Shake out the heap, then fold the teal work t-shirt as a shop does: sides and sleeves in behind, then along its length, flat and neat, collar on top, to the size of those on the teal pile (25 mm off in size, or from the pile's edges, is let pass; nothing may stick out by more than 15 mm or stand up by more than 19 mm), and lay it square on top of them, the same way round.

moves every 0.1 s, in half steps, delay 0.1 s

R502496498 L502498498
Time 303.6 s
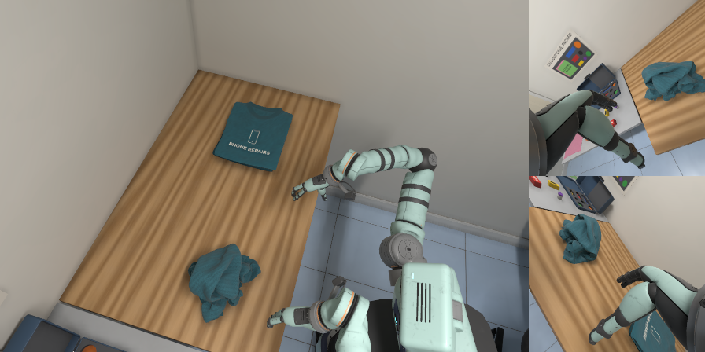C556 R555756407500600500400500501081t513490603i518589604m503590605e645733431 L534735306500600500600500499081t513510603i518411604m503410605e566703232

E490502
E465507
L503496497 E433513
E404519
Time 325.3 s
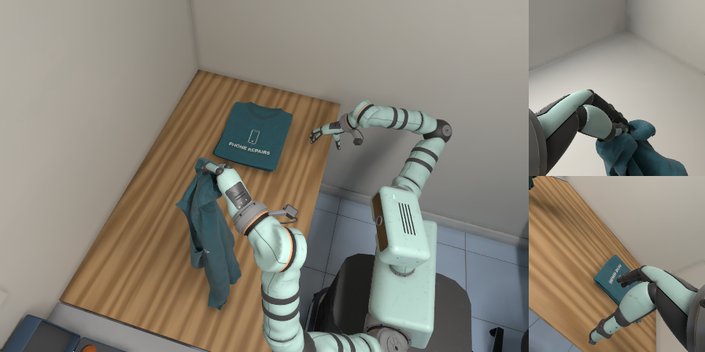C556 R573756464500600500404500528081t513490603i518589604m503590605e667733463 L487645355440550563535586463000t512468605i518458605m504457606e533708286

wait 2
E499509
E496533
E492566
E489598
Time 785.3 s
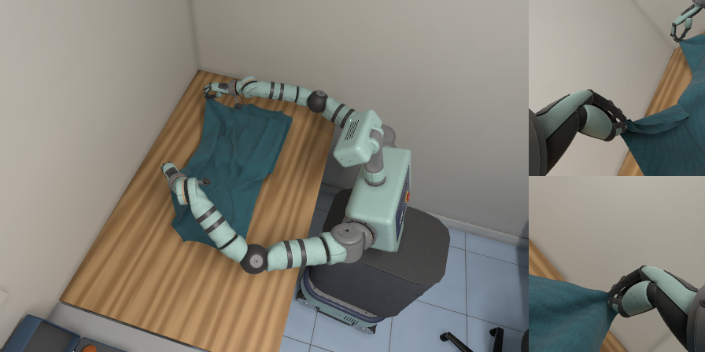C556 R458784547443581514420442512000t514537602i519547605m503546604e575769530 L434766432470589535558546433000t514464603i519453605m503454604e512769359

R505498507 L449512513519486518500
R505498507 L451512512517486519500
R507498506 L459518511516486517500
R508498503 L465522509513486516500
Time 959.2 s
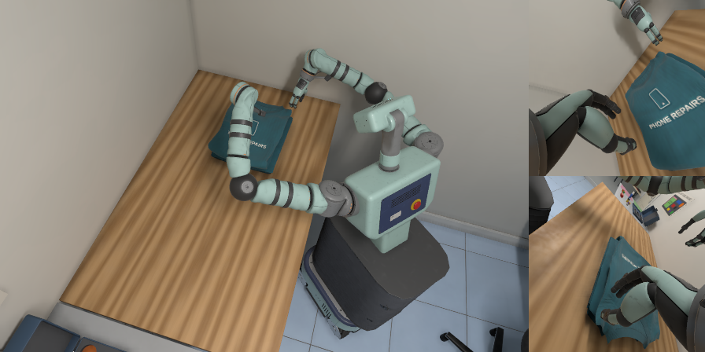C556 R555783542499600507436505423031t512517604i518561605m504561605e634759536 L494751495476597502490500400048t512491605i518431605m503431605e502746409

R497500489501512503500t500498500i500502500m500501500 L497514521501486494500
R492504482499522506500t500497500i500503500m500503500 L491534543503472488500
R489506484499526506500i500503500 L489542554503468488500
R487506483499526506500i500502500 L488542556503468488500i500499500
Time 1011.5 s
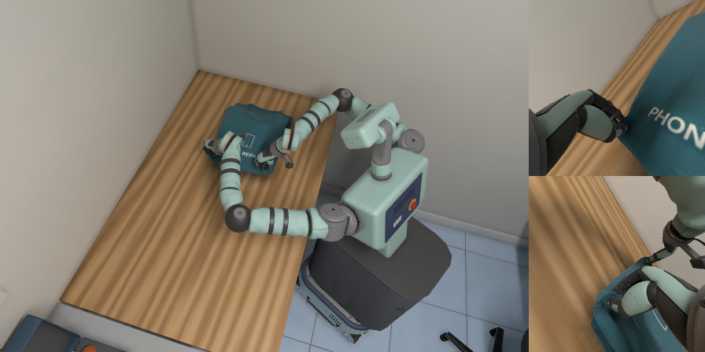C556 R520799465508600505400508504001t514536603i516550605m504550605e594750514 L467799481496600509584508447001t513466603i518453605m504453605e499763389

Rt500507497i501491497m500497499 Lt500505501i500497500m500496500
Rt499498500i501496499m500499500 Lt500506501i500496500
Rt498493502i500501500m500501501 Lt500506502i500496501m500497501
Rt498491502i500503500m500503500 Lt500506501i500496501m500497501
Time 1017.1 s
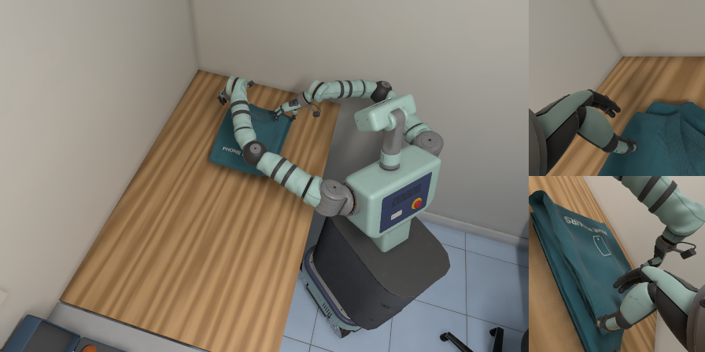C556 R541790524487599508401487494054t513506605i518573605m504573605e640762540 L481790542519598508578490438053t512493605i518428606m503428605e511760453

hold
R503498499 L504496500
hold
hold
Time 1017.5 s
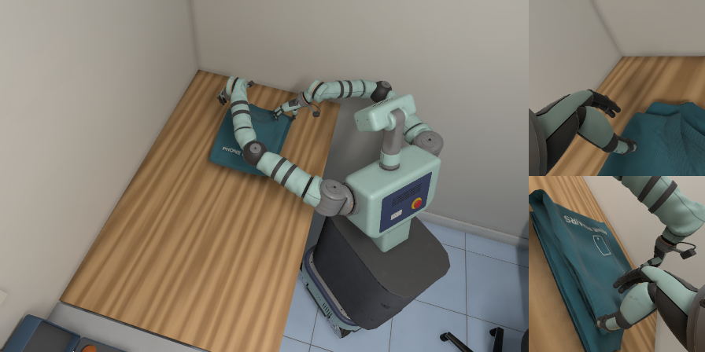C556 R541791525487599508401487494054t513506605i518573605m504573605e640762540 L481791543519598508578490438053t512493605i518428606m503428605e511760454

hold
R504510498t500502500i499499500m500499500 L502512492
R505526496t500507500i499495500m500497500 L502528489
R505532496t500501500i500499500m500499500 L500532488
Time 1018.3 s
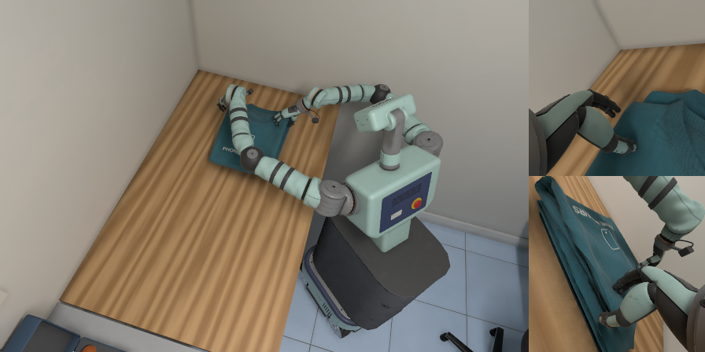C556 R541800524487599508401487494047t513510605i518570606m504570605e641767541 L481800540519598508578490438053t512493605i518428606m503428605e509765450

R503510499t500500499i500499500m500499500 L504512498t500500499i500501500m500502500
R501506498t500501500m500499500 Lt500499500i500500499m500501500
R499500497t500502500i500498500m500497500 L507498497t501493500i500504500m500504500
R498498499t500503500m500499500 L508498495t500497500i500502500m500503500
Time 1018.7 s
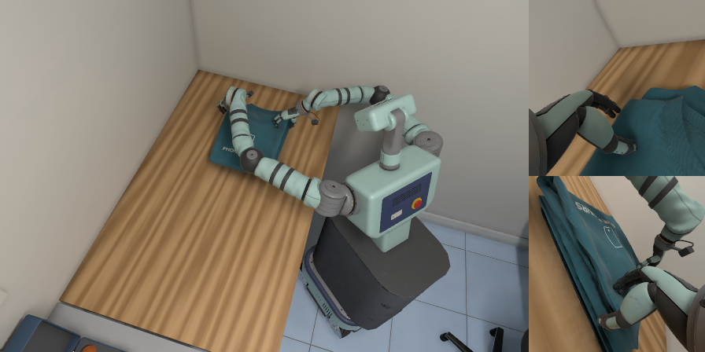C556 R541802524487599508401487494046t513510605i517569606m504569605e641768541 L481802540519598508578490438050t513492605i518429605m503429605e508766449

Rt500509499i500495499m500497499 L506498494t500496500i500503500m500502500
R500498500t500501500i500499500m500499500 L505498496t501489498i500507499m500504499
R498498499t500506500i500495500m500497500 L507498497t501481497i500513499m500507499
R498498499t500500501i500498500m500499500 L508498495t501479496i499514498m500508499
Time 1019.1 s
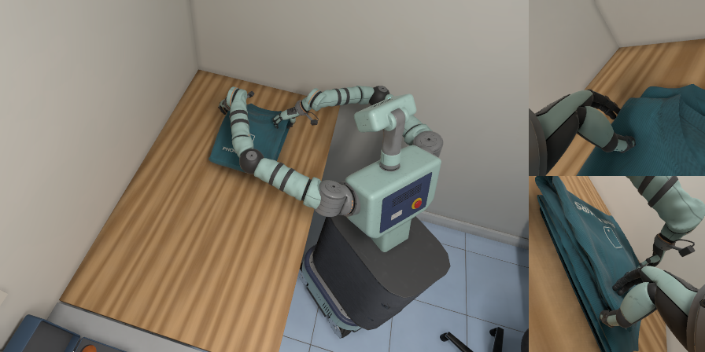C556 R540802524487599508401487494039t513514604i517566605m504566605e640769540 L482802539519598507578490438035t513483604i518437605m503434605e508766448

R498498499t500502500 Lt501482496i499512498m500509499
R498498499t500509498i500494499m500497500 L507498497i500508498m500508499
R498498499t500503500i500496500m500496501 Lt500496500i500503500
R499498497m500496501 L505496496t499502501i500499500m500501500
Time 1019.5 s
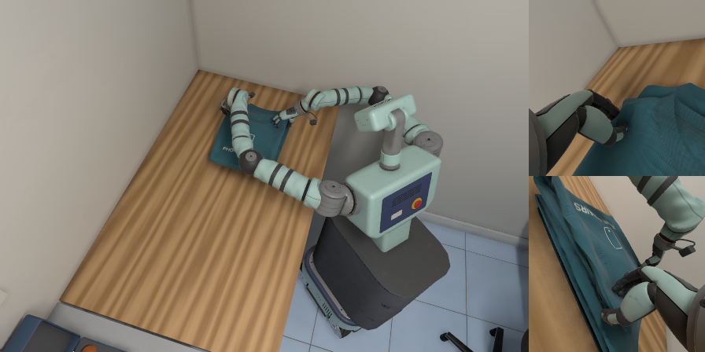C556 R539802524487599508401487494029t513521604i517562605m504563605e639769540 L483802539519598508578490438009t514468601i517448603m503444604e507766447

R499498497t500502500i500498500m500499500 L508496495t499508503i500496502m500499501
R498498499t501512497i500492499m500497499 L508496495t499511503i501494502m500497502
R498498499t502520494i500487497m500495498 L508496495t499508502i501497501m500500501
R498498499t502518494i500488497m500494498 Lt499506502
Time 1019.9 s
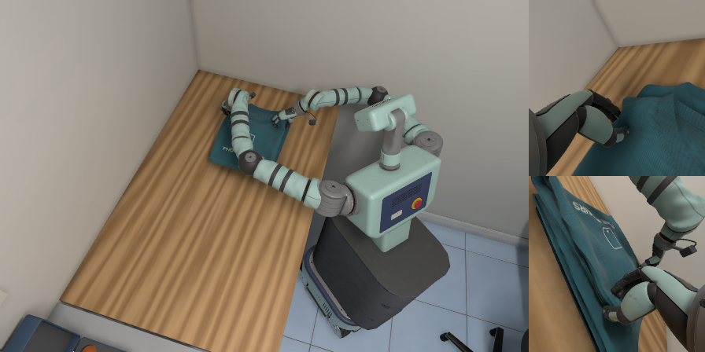C556 R538802524487599508401487494016t514529602i517556604m504559604e638769540 L484802538519598508578490438019t513475603i518443605m503442605e507766446

R498498499t501512496i500490497m500495499 L505496496t499502501i500502500m500503500
Rt500507498m500496500 L508496495t500498500m500501500
R500496500t500507498i500492498 L508496495t501489497i499507498m500503499
R498496499t500508498i500492498m500497500 L508496495t501483495i499511497m500505498
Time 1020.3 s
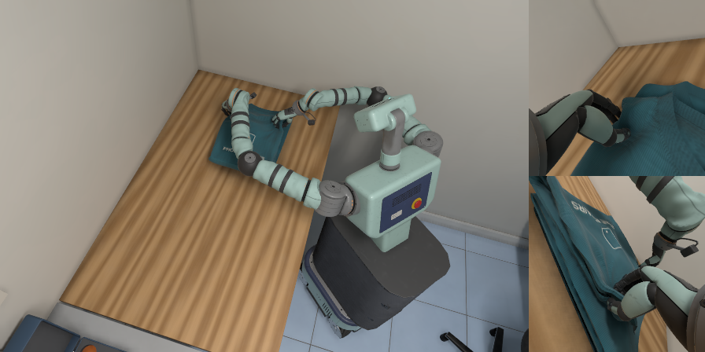C556 R537802524487599508401487494005t514535601i518552603m504555604e638769539 L484802537519598508578490438014t513472603i518446605m503445605e506766446

R498498499t500509497i500491498m500496499 Lt501484494i499511496m500506498
R498498499m500496499 L507496497
R498498499t500510496i499490497m500496499 L507496497t501489496i500508498m500504499
Rm500496499
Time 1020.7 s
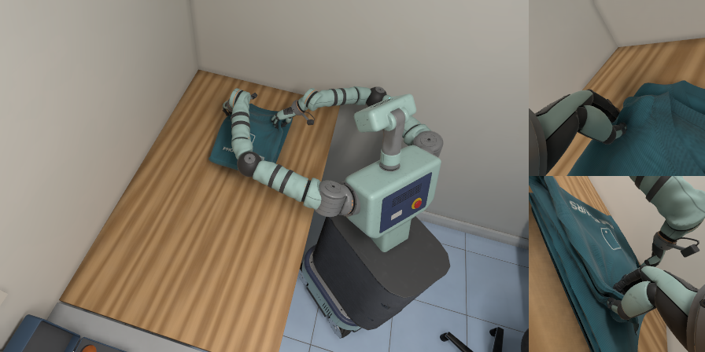C556 R537802524487599508401487494003t514536601i518551604m503553604e637768539 L485802537519598508578490438003t513465602i517450603m503449604e506765445

R501498498i499490497 L504496498i500509497m500504499
Lt501488495i500510497m501505499
Rt501511496
Ri500490496m500496499 Lt501487495
Rt501512495 Li499511496m500505498
R503496499i500489496 Lt501486494
hold
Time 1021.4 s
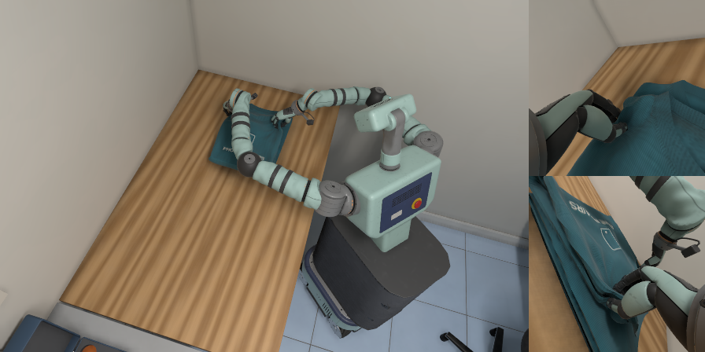C556 R536801524487599508401487494003t514536602i518550604m503551604e637768539 L485802537519598508578490438003t514465603i517450605m504450604e506765445

R503496499 L503494499
R504492500 L503490499
R509488501 L502486501
R510486499 L501484503
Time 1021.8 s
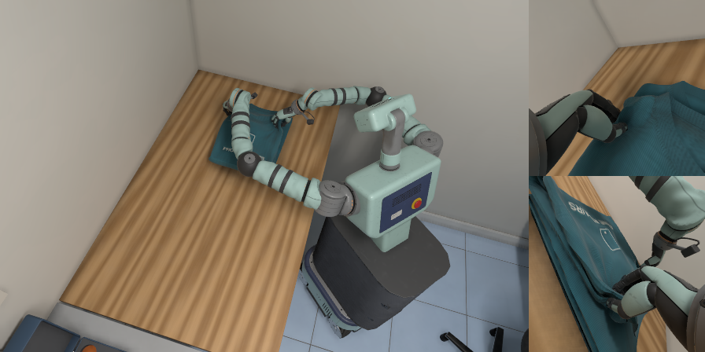C556 R537800524487599508401487494003t515536602i518550604m503551604e637768539 L485800537519598508578490438002t514465603i517450605m504450604e506765445

R509486501 L501486503
R510490506m501496498 L503490507
R513494510t500513495 L507492511
R514496511 L509494512
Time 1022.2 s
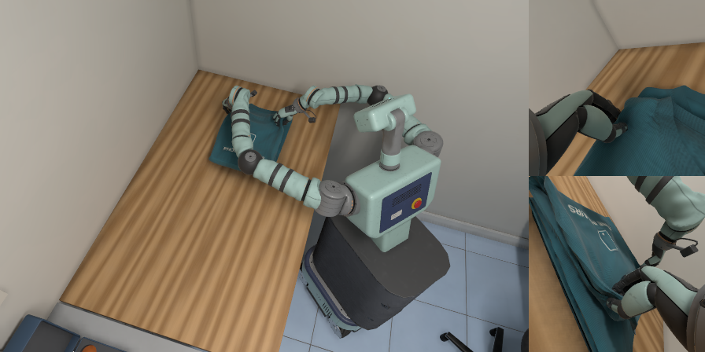C556 R538799525487599508401487494002t515536602i518550604m504551604e639767540 L485799539519598508578490438002t514465603i517450605m504450604e507764447

R514496511 L507496511
R512496512m500495499 L507496511
R512496512i499488496 L507496511
L505496508
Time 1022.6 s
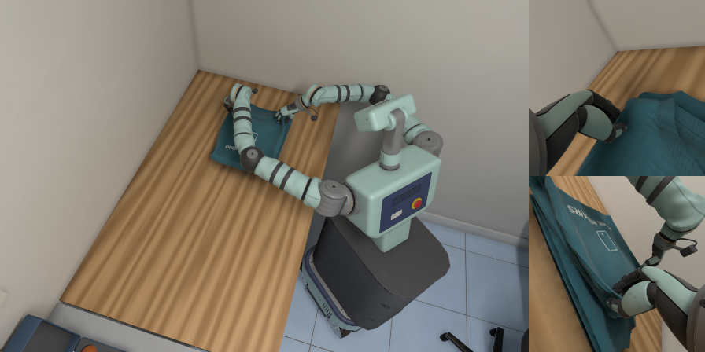C556 R540798528487599508401487494002t514536602i519551605m504551605e641767541 L486799542519598507578490438002t514465603i517450605m504450604e509764450

R506498501
Rt501514494i498487496m500494498
hold
Ri499487495
Rt501516494
Rt501516493
Ri499487495m500494497 L504494498
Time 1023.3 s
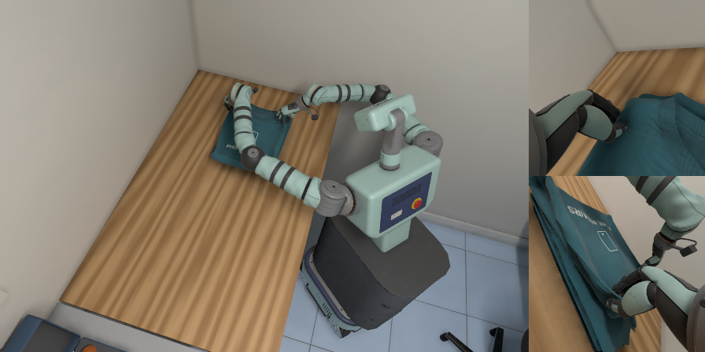C556 R541799528487599508401487494002t514535603i519550605m504550605e641767541 L486799542519598508578490438002t514465603i517450605m504450604e509764451

hold
hold
hold
R504496505 L505496503
R506496510 L507496509
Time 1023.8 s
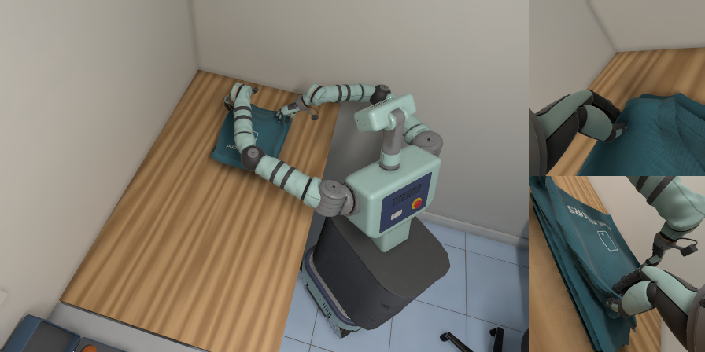C556 R541799528487599508401487494002t515535603i519550605m504550605e642767541 L486799543519598508578490438002t514465603i517450605m504450604e509764451

R509498512 L509496512
R509498512 L509496512
R507496511 L507496511
R507496511 L507496509
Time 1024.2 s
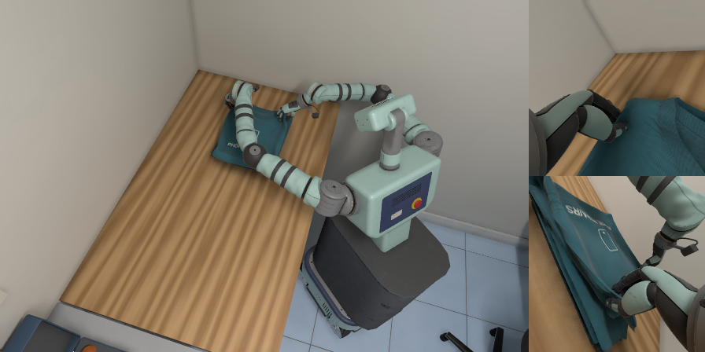C556 R542799531487599508401487494002t515535603i519550605m504550605e643768542 L487798546519598507578490438002t514465603i517450605m504451604e511764454

L507496504
R504496500 L506496501
hold
hold
hold
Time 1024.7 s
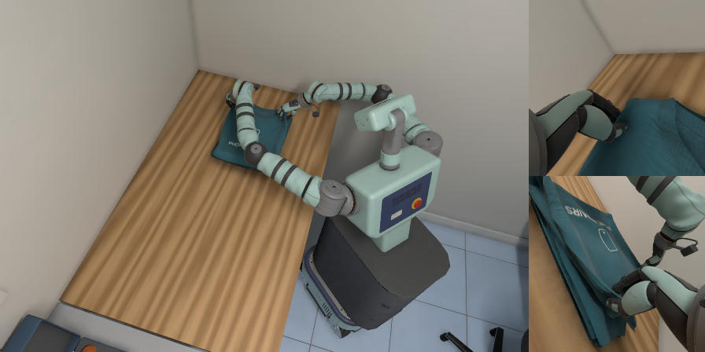C556 R542799532487599508401487494002t515535603i519550605m504550605e643768542 L487798546519598508578490438002t514465603i517450605m504451604e512764455

hold
hold
R504496498
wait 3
R503498502 L503498502
R503498507 L505500508
R503500507 L505500508
R503500507 L505500508
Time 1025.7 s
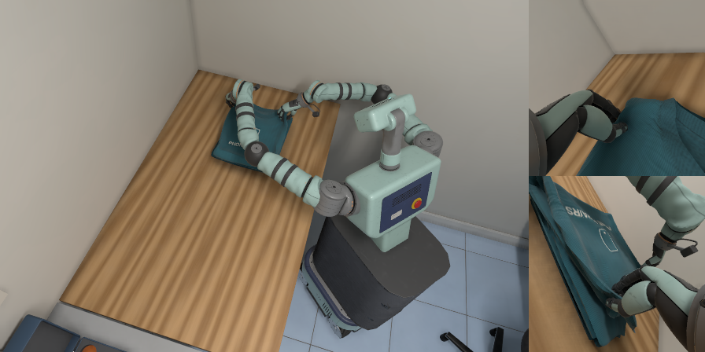C556 R542799533487599508401487494002t515535603i519550605m504550605e643768542 L488799548519598507578490438002t514465603i517450605m504451604e513764457

R502502504 L506500506
R503504502 L503502502
R503504502 L503502499
R502504501 L504502500
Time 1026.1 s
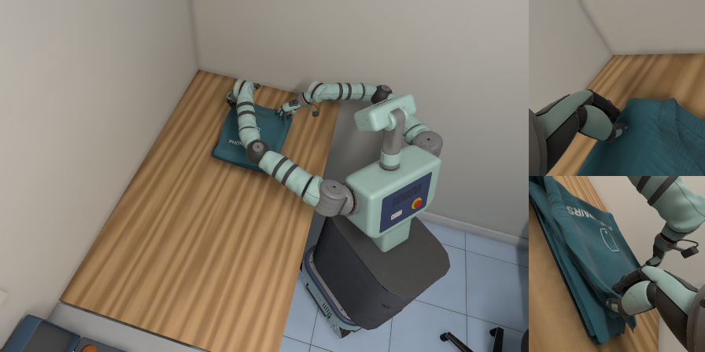C556 R542800534487599508401487494002t515535603i519550605m504550605e644769542 L488800549519598508578490438002t514465603i517450605m504451604e514765458

Rt500511495i498489496m500495498
Rt499500500i499497499m500499500 Lt501486494
Rt498493501i499501500m500502500 Lt501491496i500508497m500503499
Rt498492501i500502500 Lt499500500i500502499m500500501
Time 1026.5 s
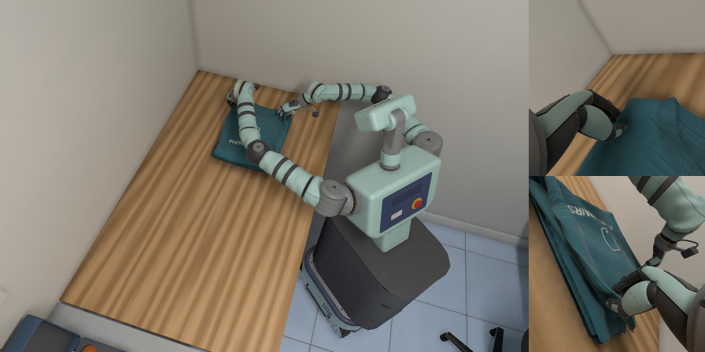C556 R542801534487599508401487494004t514533604i518550605m504550605e643769542 L488801549519598508578490438002t514465603i517450605m504451604e514765458

Rt498493501 Lt499507502i500498501m500498501
Rt499494501i500503500m499503501 Lt499509502i500496501m500496501
R505496499501500498500t500497500i500504500m499504501 L501496498t499510501i500495501m500496500
R507496500502500497500i500504500m499504501 L500496500502500501500t500506501i500498500m500498500
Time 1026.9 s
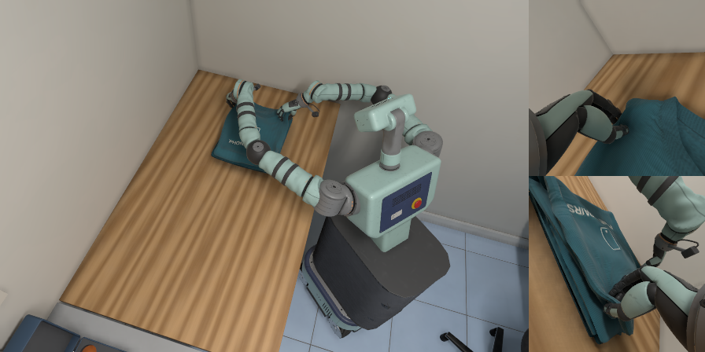C556 R542801534487599508401488494015t513525605i518552605m503552605e644769542 L488801549519598507578490438012t513472604i518448605m504448605e514765458

R507496500501500494500t500498500i500505500m500506501 L500496500503500502500t500505500i500497500m500497500
R507496500501500494500t500498500i500502500 L500496500503500502500t500502500
R507496497503500495500t500496500i500503500m500506500 L498496499503500502500t500504500i500496500m500495500
R508496498503500495500t500497500i500501500 L499496502503500502500t500502500i500498500m500498500
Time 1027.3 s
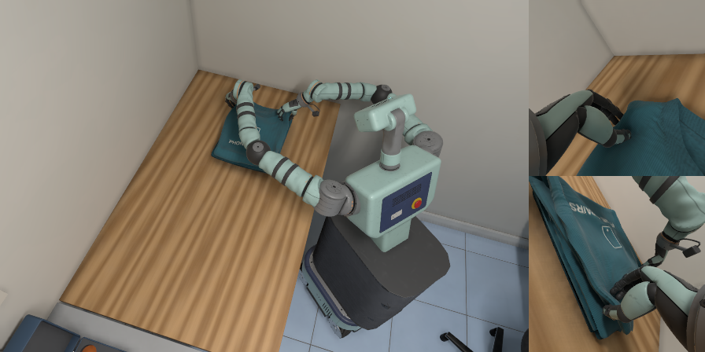C556 R544801534491599509401492494022t513523605i518557605m503558606e643767542 L487801550518598510578492438020t512477604i518444605m503444605e514765458

R507496500503500495500t500495500i500504500m500506499 L499496502504500500500t500505500i500495500m500495500
R507498500502500497500t500497500i500502500m500504499 L500496500504500500500t500502500i500498500m500498500
R508498498502500497500t500495500i500505500m501505500 L498498499503500502500t500505500i500495500m500495500
R508496498503500495500t500497500m501500500 L498498499503498502500t500502500i500498500m500498500
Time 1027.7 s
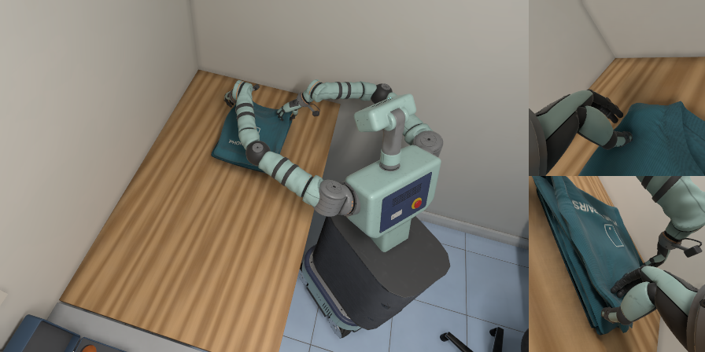C556 R545801534495599511400495494030t512519605i518560605m503564605e643766542 L486801551517598512578494438028t512481605i518440605m503440605e513766457

R507496500501500494500t500495500i500506500m500502501 L499496502503498502500t500505500i500495500m500495500
R505496499501500494500t500497500m499500500 L499496502503500502500t501502500i500498500m500499500
R507496500503500495500t500495500i499507500m500503500 L500496500503500502500t501507500i500495500m500495500
R507494500502500497500m500503500 L500494500503500502500t501506500
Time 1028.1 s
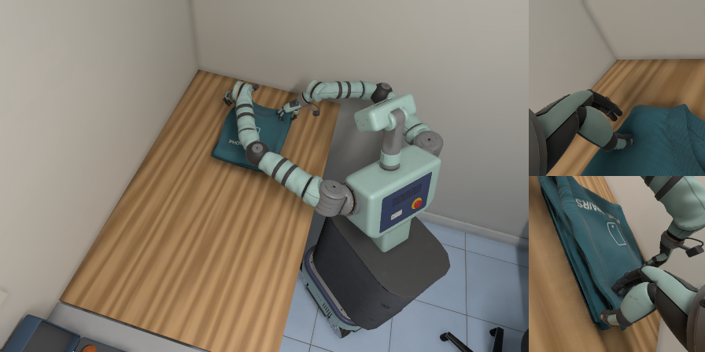C556 R546800534499599513400499493038t512515605i518566605m503566605e642765541 L485801551516598515578497438036t512485605i518436605m503436605e513766457

R505482499i499505500 L501480498t500506500
R504470498i500501500 L504468498t500502500
R504464498i501498500 L504462498t500499500
R503464499i501497500m500499500 L504464498
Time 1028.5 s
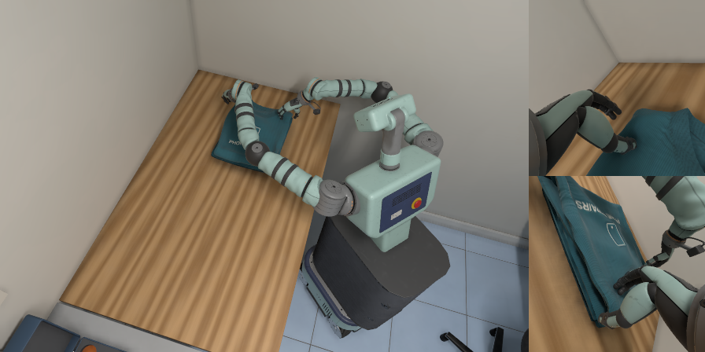C556 R546796534500599514400501493046t512511605i517571605m503568605e642761541 L485797552515598516578498438046t513491605i518433605m503433605e513764457

R503476499 L504478498
L504492498
Ri500499500
hold
hold
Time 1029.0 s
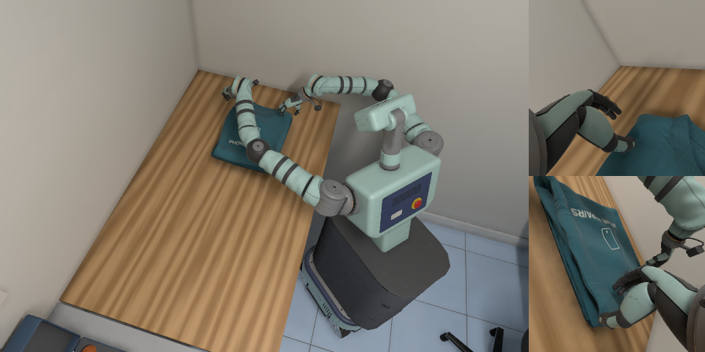C556 R546793535500599514400501493044t512511605i518568605m503568605e642760541 L485793552515598516578498438044t513490605i518433605m503433605e514763458

R505488499501494498500 L509476489497512505500i500499500m500499500e501486498
R507480497501486498500 L514456480494522510500t500501500i500498500
R508478495501482498500 L516448477493526512500
R509478496501482498500 L516450477491526511500m500499500
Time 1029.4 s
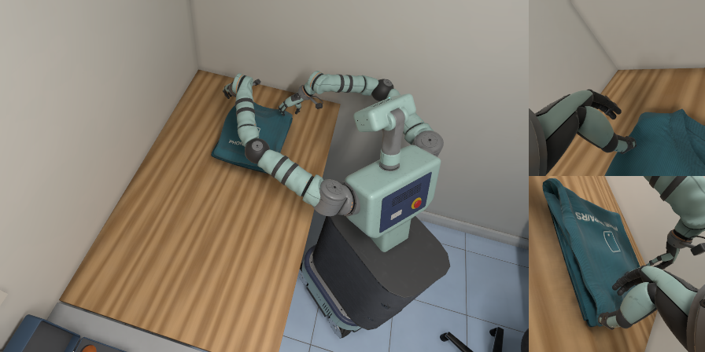C556 R547790534500599514401502486044t512511605i518568605m503568605e642759541 L486788549512599512571500430045t513490605i518432605m503432605e513760456

R508478498499484497500 L516452477491526511500
R507478497499484497500 L516452477491526511500t500501500i500499500m500499500
R507476497501484498500 L516452477490526513500m500499500
R508478498501484498500 L517452475493526512500t500501500i500499500m500499500
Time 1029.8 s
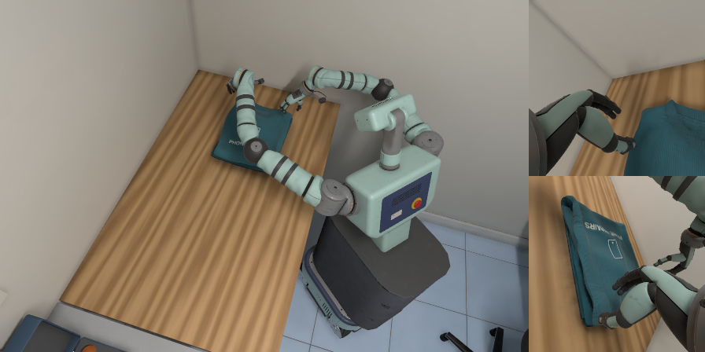C556 R548786534500599514404504472044t512511605i518568605m503568605e641758540 L489776544503600502554500416047t513491605i518431605m503431605e511755452

R508482498501484498500 L522454467494526510500m500499500
R507486497501486498500 L524454456496528511500t500501500i500499500m500499500
R507488497501486498500 L524456452497528510500m500499500
R507488497501486498500 L525456450497528510500t500501500i500499500m500499500
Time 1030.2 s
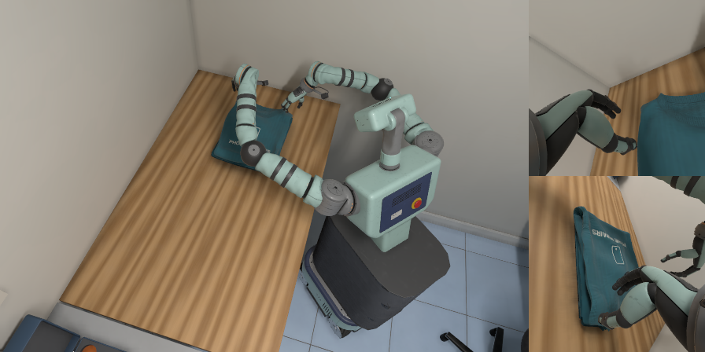C556 R549783533500599515408506461044t512511605i518568605m503568605e640758540 L493767535494600499535502406049t513491605i518430605m503430605e508751445

R508488498501488498500 L525456450497528510500t500501500m500499500
R508488498501488498500 L527456451497528510500t500501500i500499500m500499500
R508488498501486498500 L527458451497528510500t500501500
R507488497501486498500 L525458450497528510500t500501500i500499500m500499500
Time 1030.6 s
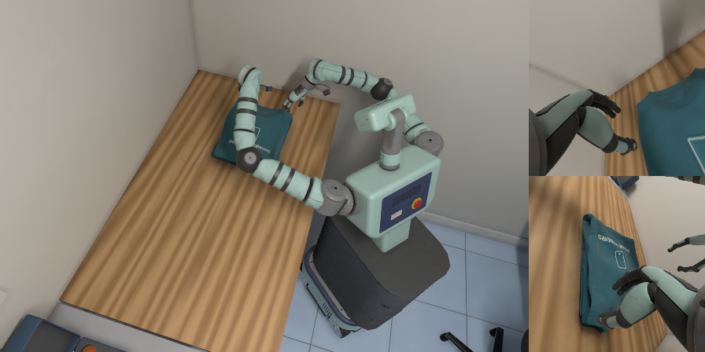C556 R550781533500599516413507452044t512511605i518568605m503568605e639757539 L498758524485599500513502401051t513492605i518429605m503429605e505748436

R507488497501488498500 L524458452497526510500t500501500
R508488498500488500500 L522458455498524508500
R505492499500492500500 L515474471497516505500
L508488491
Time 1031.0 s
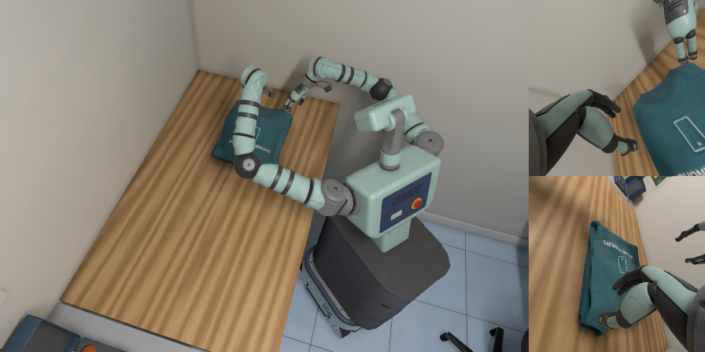C556 R551779533499599516417508445044t512511605i518568605m503568605e639757539 L501751515479598501496500400052t513493605i518428605m503428605e504746430

hold
hold
L499496474t500502500i500498500m500498500
L495494450t500503500i500497500m500497500
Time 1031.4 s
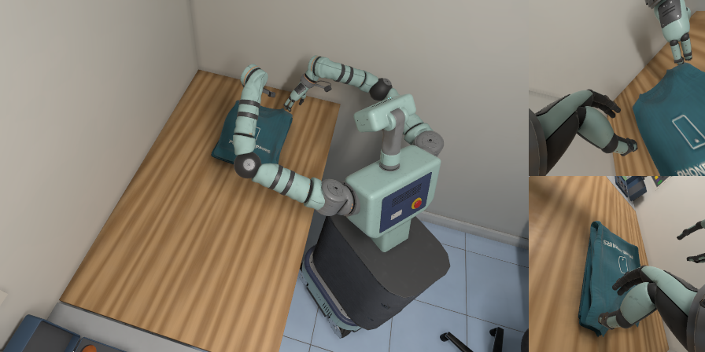C556 R551779533499599516417508445044t512511605i518568605m503568605e638757539 L501751513479598501496500400053t513493605i518428605m503428605e504746428

L493492442m500498500
L492492447
L498494468
hold
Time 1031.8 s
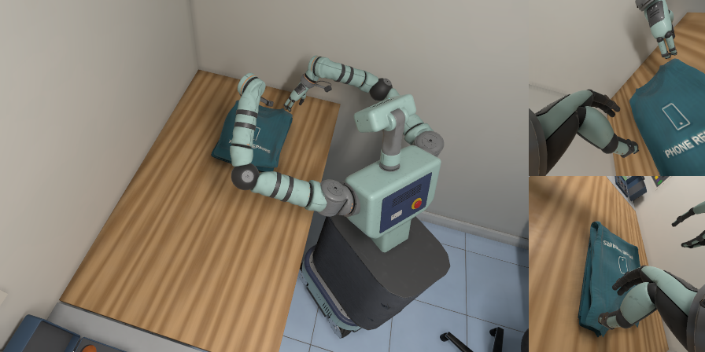C556 R551779533499599516417508445044t512511605i518568605m503568605e638757539 L499750503479598501496500400057t513496605i518426605m503426605e503746418

L503498499
hold
L501496494t500501500i500499500m500499500
L497494466
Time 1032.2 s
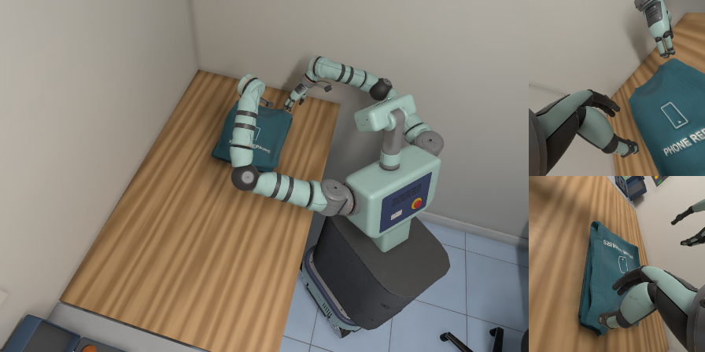C556 R551779533499599516417508445044t512511605i518568605m503568605e638757539 L499750502479598501496500400057t513496605i518426605m503426605e503746418

L492492435t500502500i500498500m500498500
L490490419m500498500
L491492425
L496494456
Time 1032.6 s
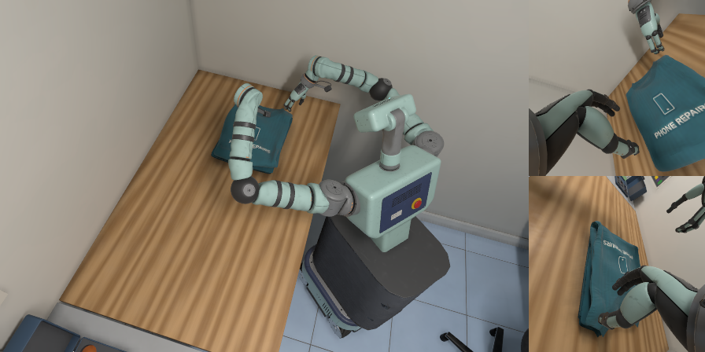C556 R551779533499599516417508445044t512511605i518568605m503568605e638757539 L497749487479598501496500400061t513497605i518424606m503424605e504745402

hold
R503498502
hold
L501496494t500502500i500499500m500499500
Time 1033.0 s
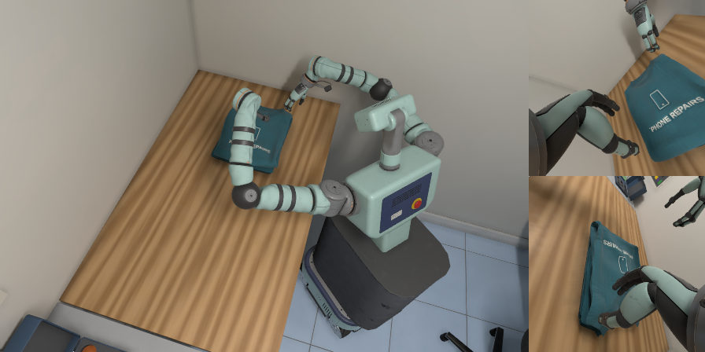C556 R551779533499599516417508445044t512511605i518568605m503568605e638757539 L496749486479598501496500400061t513497605i518424606m503424605e504745401

L498494473
L495492453t500502500i500498500m500498500
L493492445
L494494448
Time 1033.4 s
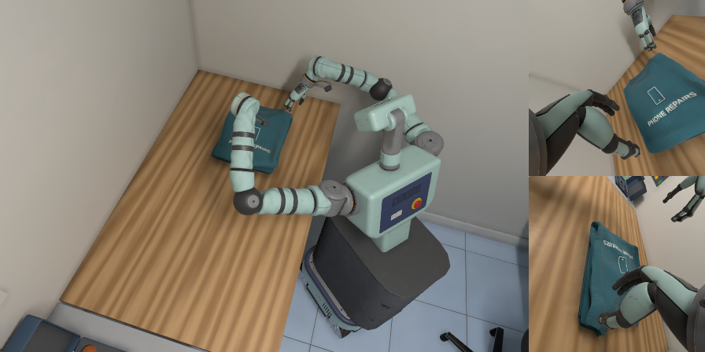C556 R551779533499599516417508445044t512511605i518568605m503568605e638757539 L495748479479598501496500400064t513499605i518422606m503422605e506744395

L498494468
hold
hold
hold
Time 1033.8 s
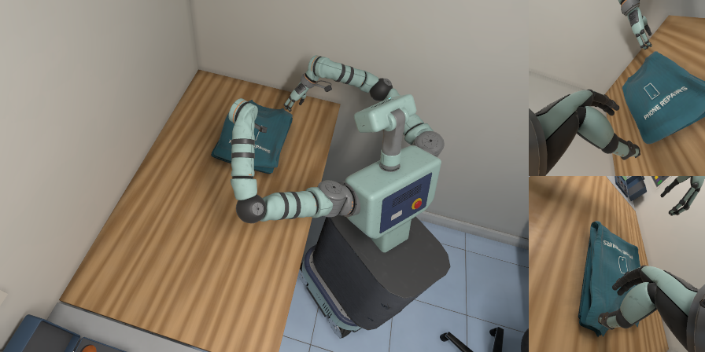C556 R551779533499599516417508445044t512511605i518568605m503568605e638757539 L494748473479598501496500400065t513500605i518422606m503422605e508743388

R486506468496510502500 L497530510502504497500t500498500i500502500m500503500
R469514439493522503500t500501500 L490564520501508494500i500501500m500501500
R462518431493526503500i500499500e474500485 L486576524500510493500t500491501i500506501m500503500
R462518431492524505500m500499500e477498484 L486574527501510494500t500497500i500504500m500504500
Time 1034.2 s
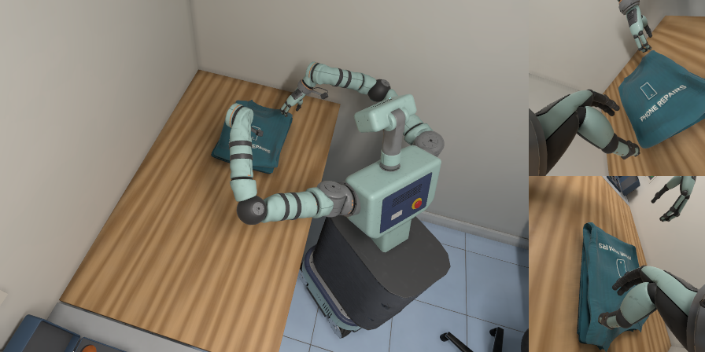C556 R545782523500599513410505456043t512512605i518568605m503568605e635757537 L492760477483599502491500400061t513497605i518424606m503423605e508744387

R464518432493524508500 L489574526501508494500t500497500m500505500
R466518433494526506500 L489574526502508492500t500497499i500506499m500507500
R466518433492524505500i500499500 L489574526502510492500t500492500i500505500
R464518432491524507500 L489574526501510494500t500490500i500505500m500505500
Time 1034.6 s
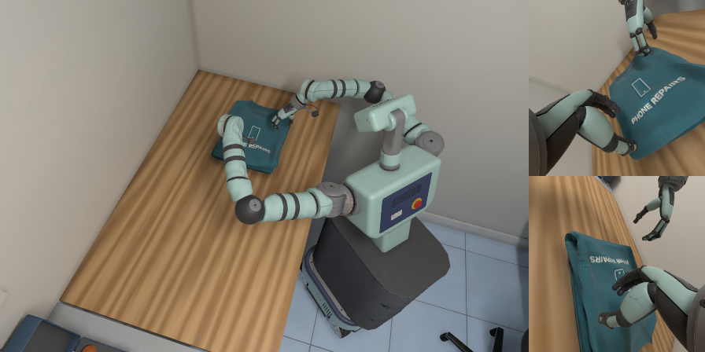C556 R536787508498600507403500474042t512512605i518567605m503567605e629756532 L489777483489599504484502401048t513491605i518431605m503431605e507747390

R464520432491524507500m500499500 L489574526500508493500t500496500i500505500m500505500
R468520437492524505500 L490570524501508494500t500497500i500505500m500505500
R481522461 L495556513t500497500i500505500m500505500
R497526486499504502500 L501536503500502500500t500496499m500501499
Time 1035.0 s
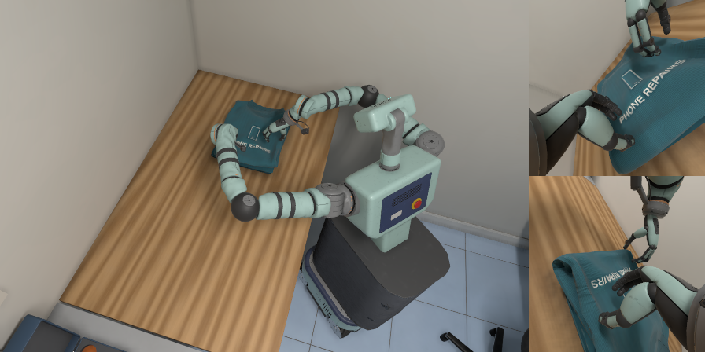C556 R529792496496600503401497489041t512512605i518566605m503566605e623756527 L486792488494600505479503402038t513486605i518436606m503436605e504751394

R504530498 L504528500t500499500i500502500m500502500e498502508
R504528500 L504526500t500496499i500504499m500502499e497502510
R504516500 L503514499t501489498i500508498m500505499e497508505
Lt499500500i500499500m500501500
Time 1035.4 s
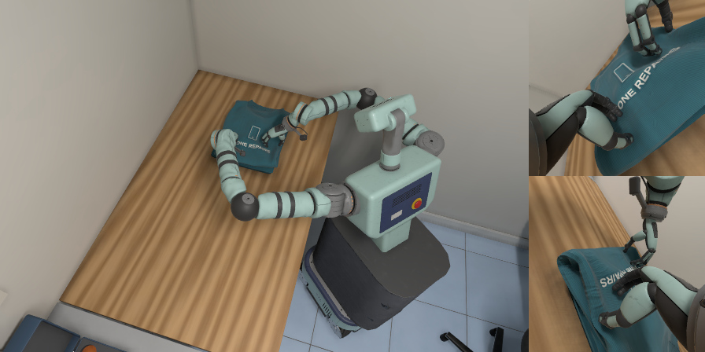C556 R529799495496600503401496490041t512512605i518566605m503566605e622759526 L486799489494600504478503402030t513482604i518440605m503438605e504752394

Lt500503501i500497501
hold
R503496499
R503500499 L503500499t500501500
